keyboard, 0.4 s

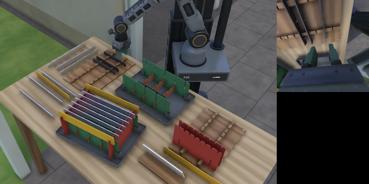R -87 1048 1335, 1 100 -1, 65 0 76, 36. Base. Camera 1952, 0 71 70, 100 0 0

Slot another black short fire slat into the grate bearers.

> a19 f7 w29
